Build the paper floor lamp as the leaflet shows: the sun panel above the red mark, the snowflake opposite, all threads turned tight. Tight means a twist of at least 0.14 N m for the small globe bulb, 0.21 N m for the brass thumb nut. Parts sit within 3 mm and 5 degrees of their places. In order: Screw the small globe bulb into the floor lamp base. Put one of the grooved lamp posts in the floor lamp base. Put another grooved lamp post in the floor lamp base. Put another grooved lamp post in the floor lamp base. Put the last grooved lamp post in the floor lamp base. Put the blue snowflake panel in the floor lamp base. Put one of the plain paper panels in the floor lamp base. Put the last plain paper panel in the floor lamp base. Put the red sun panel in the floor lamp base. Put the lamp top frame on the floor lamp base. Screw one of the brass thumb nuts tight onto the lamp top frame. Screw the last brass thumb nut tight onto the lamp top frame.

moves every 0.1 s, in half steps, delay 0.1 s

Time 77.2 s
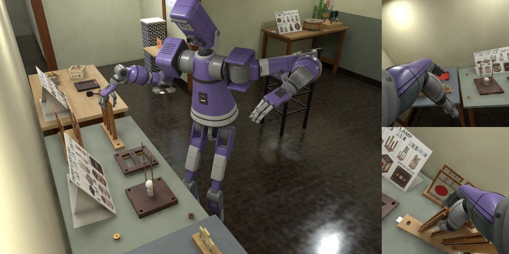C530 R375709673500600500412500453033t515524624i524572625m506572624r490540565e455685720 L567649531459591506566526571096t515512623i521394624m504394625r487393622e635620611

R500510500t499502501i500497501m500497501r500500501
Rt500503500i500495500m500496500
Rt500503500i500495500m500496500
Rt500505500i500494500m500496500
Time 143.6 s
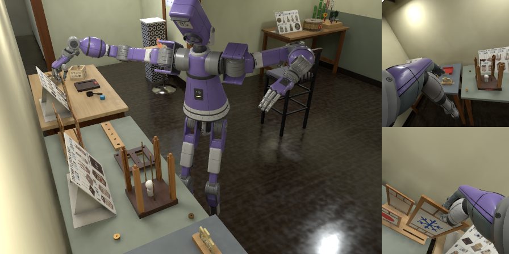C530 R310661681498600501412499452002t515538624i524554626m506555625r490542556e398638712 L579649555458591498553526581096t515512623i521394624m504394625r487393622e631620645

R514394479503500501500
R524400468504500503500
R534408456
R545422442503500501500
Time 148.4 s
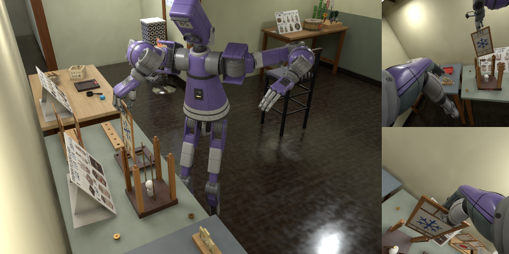C530 R433640528486598514412494452002t515538624i524554626m506555625r490542556e437605604 L579649555458591498553526581096t515512623i521394624m504394625r487393622e631620645

R503520492
R502510490
R497502490
R496500491
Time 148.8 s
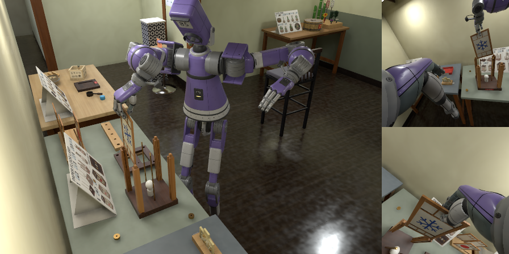C530 R433643526487598514412495452002t515538624i524554626m506555625r490542556e438606603 L579649555458591498553526581096t515512623i521394624m504394625r487393622e631620645

R495500494
R495502498497500499500
R497502504492500497500
R498504510488500495500
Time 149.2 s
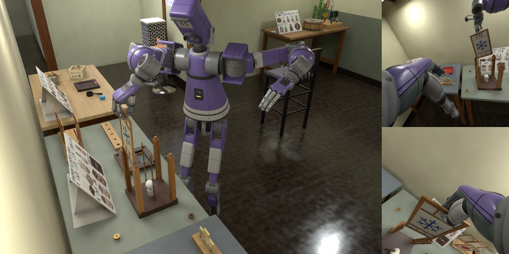C530 R432643525487598512412494453002t515538624i524554626m506555625r490542556e439607603 L579649555458591498553526581096t515512623i521394624m504394625r487393622e631620645

R500504513490500494500
R503502510493500495500
hold
hold
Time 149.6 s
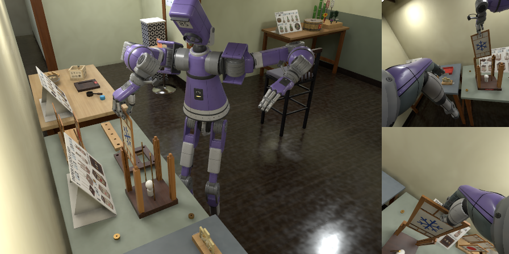C530 R433644527490599505412494453002t515538624i524554626m506555625r490542556e431606606 L579649555458591498553526581096t515512623i521394624m504394625r487393622e631620645

hold
Rt501509497i499493497m500496498r500501500
hold
hold
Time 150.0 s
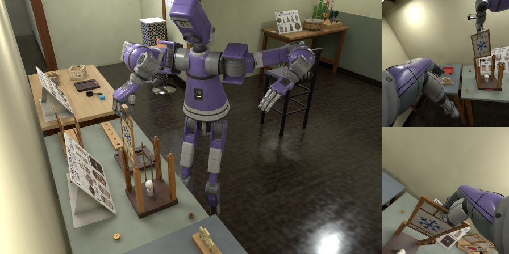C530 R433644527491599506412494453002t515538624i524554625m506555625r490543556e431606606 L579649555458591498553526581096t515512623i521394624m504394625r487393622e631620645

R496508502
R496514504
R494518505499498498500e484500508
R495518507496496497500
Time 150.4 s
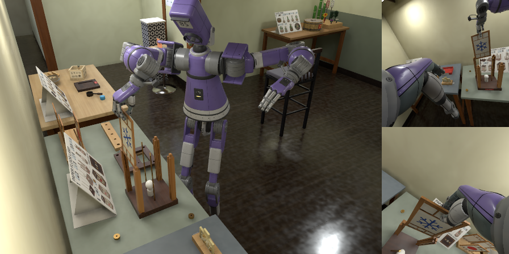C530 R432646527491599506412494453002t515537624i524553625m506555625r490543556e430607606 L579649555458591498553526581096t515512623i521394624m504394625r487393622e631620645

R492514511
R488506517496498497500
R489504519494500496500
R489504519494500496500
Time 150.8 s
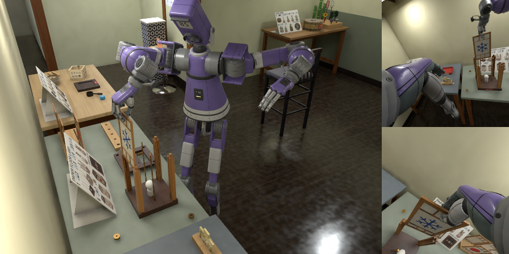C530 R430649530493600502413494451002t515537624i524553625m506555625r490543556e423607611 L579649555458591498553526581096t515512623i521394624m504394625r487393622e631620645

R493504517496502497500
R494502514496504497500
R496502511
R498502505499504498500
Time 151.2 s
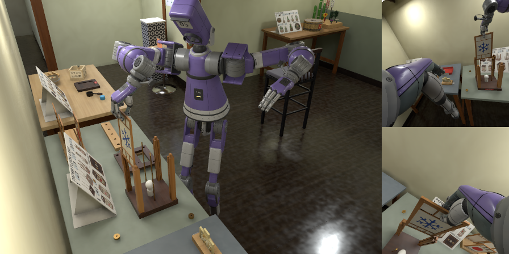C530 R429649533494600499412494453002t515537624i524553625m506555625r490543556e419607613 L579649555458591498553526581096t515512623i521394624m504394625r487393622e631620645

R500500504
R502500504500504500500
R500500504500504500500
R500502504500504500500
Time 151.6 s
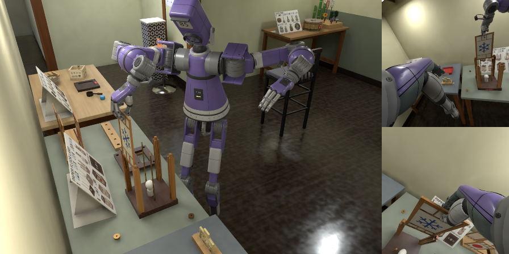C530 R429650534495600499411495455002t515537624i524553625m506555625r490543556e419607614 L579649555458591498553526581096t515512623i521394624m504394625r487393622e631620645

R499504503500500500500
R497506499499494498500
hold
R499502498
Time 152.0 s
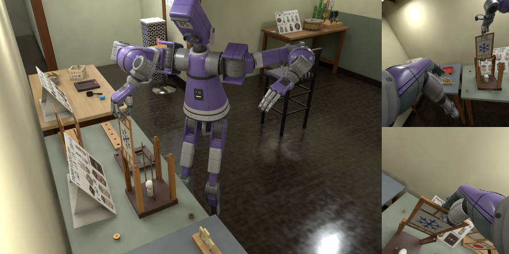C530 R428651535495600498411495454002t515537624i524553625m506555625r490543556e418608614 L579649555458591498553526581096t515512623i521394624m504394625r487393622e631620645

hold
hold
hold
R496498500
R494498496502498499500
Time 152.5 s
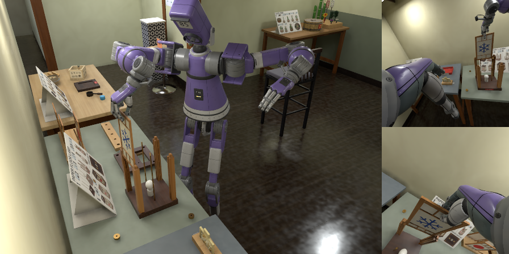C530 R428651534495600498411495454002t515537624i524553625m506555625r490543556e418608614 L579649555458591498553526581096t515512623i521394624m504394625r487393622e631620645

R494496496504500498500
R496498497t503510497i498495498
R500500500503502501500
R503500501503504501500
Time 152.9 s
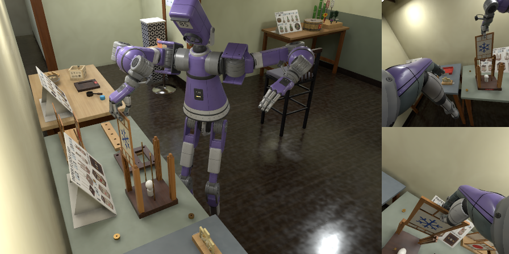C530 R427650534496600500411497454002t515537624i524553625m506555625r490543556e418608613 L579649555458591498553526581096t515512623i521394624m504394625r487393622e631620645

R503500501500506500500
R504500503500506500500
R504500503500506500500
R503500501500506500500
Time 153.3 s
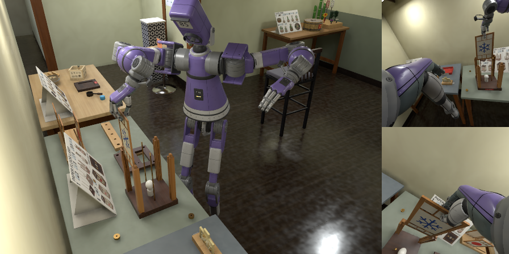C530 R428650534496600501410497457002t515537624i523554625m506555625r490543556e419608613 L579649555458591498553526581096t515512623i521394624m504394625r487393622e631620645

R503500501500506500500
R503500501500504500500
R502500499500500500500
R498502496500496500500
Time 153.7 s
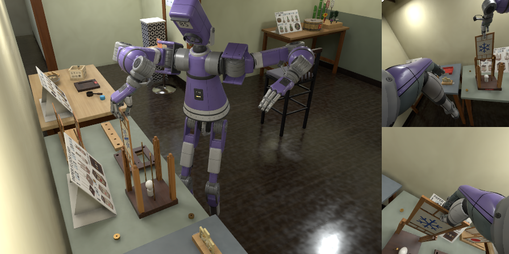C530 R429650534496600501408497461002t515537624i523554625m506555625r490543556e420608612 L579649555458591498553526581096t515512623i521394624m504394625r487393622e631620645

R498502496500496500500
hold
hold
hold
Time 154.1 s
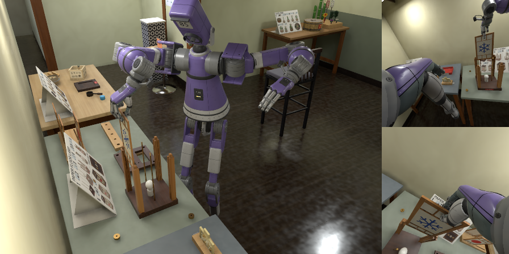C530 R428650534496600501409497459002t515537624i523554625m506555625r490543556e420608612 L579649555458591498553526581096t515512623i521394624m504394625r487393622e631620645

hold
R500518500500498500500
R503536501500496500500
R503550501500496500500e491516500
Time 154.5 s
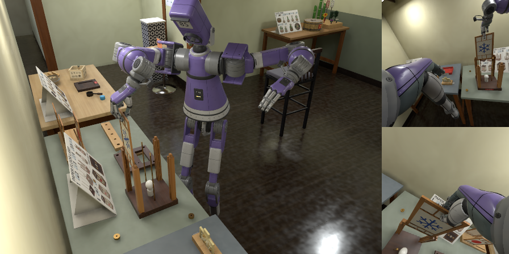C530 R429653534496600501409497458002t515537624i523554625m506555625r490543556e419610612 L579649555458591498553526581096t515512623i521394624m504394625r487393622e631620645

R500556500e491518500
R500570500500498500500e490528498
R500578500
R500582500
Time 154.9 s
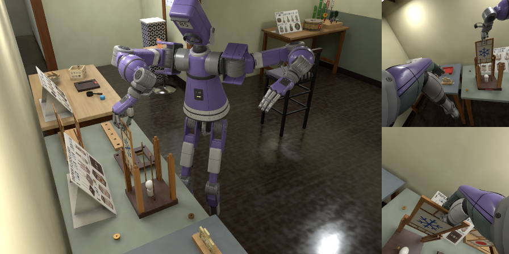C530 R429667534496600501410497456002t515537624i523554625m506555625r490543556e417616611 L579649555458591498553526581096t515512623i521394624m504394625r487393622e631620645

R500582500
R501586502
R500584500e501538493
R500584500e504536494
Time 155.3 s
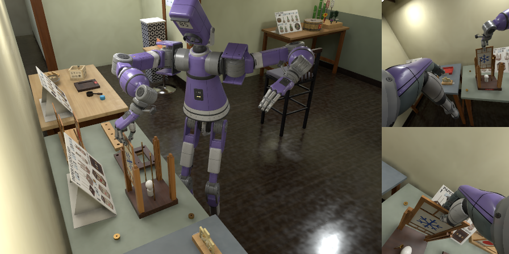C530 R429682534496600501410497456002t515537624i523554625m506555625r490543556e417623610 L579649555458591498553526581096t515512623i521394624m504394625r487393622e631620645

R500584500t501510497i499495498e505540493
R502578499
R500566500
R500546500
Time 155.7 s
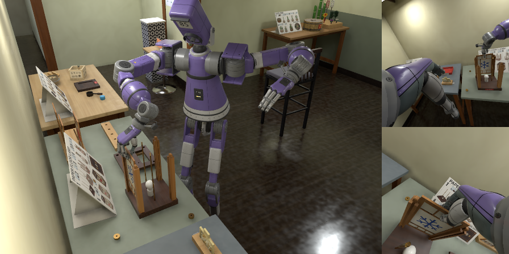C530 R429700534496600501410497456002t515538624i523554625m506555625r490543556e418632608 L579649555458591498553526581096t515512623i521394624m504394625r487393622e631620645

R501532502
R501514502
R500504500
hold
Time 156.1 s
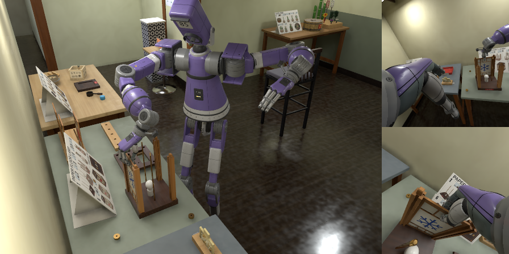C530 R429707534496600501410497456001t515538624i523554625m506555625r490543556e419636608 L579649555458591498553526581096t515512623i521394624m504394625r487393622e631620645

hold
Rt501507498i499496499m500497499
Rt500502500i500499500m500499500
Rt500499500i500501500m500501500
Rt500499500i500501500m500501500
R500500500t500498500i500502500m500502500
R500494500t500501500i500499500m500499500
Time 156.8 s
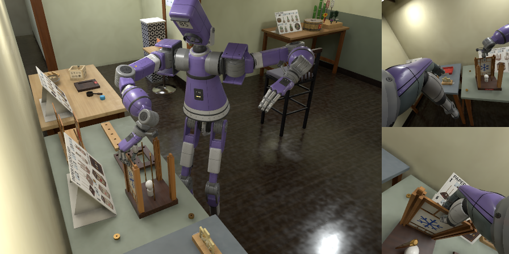C530 R429708534496600501410497456005t514536624i523555625m506556625r490543556e419636608 L579649555458591498553526581096t515512623i521394624m504394625r487393622e631620645

R500476500t500498500i500502500m500502500
R500454500i500503500m500502500r500499501
R500438500t501493500i500509500m500508500r500498504e494462505
R496434504t501499500i500503500m500502500r500498506e491458509
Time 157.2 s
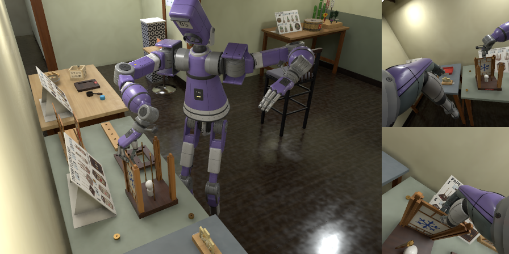C530 R429701534496600501410497456009t514534624i523558625m506558625r490543556e418634608 L579649555458591498553526581096t515512623i521394624m504394625r487393622e631620645

R475440521t501495500i500506500m500506500r500498506e470462526
R453452541t500498500r500499505e451468545
R434474560t500497500r500499504e437482562
R421488571499498498500r500500503e430488579
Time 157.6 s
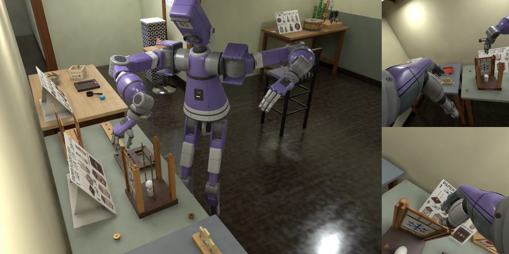C530 R420689542496600500410496456020t515529625i523564625m506565625r490540564e408625618 L579649555458591498553526581096t515512623i521394624m504394625r487393622e631620645

R414498574e432494588
R417500575e441498588
R415500576502500499500e445502592
R417500575e453504595
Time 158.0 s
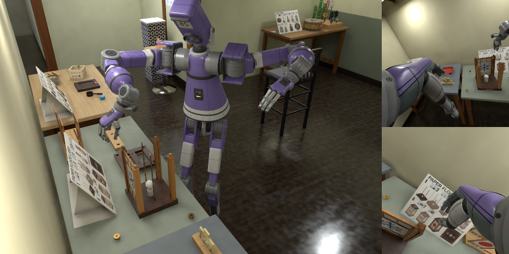C530 R402688558497600500411497455021t515529625i523565626m506565625r490540566e395624637 L579649555458591498553526581096t515512623i521394624m504394625r487393622e631620645

R415500576e461506597
R416498573500498500500e469508598
R417504575e476512599
R415502576t500499500i500501500
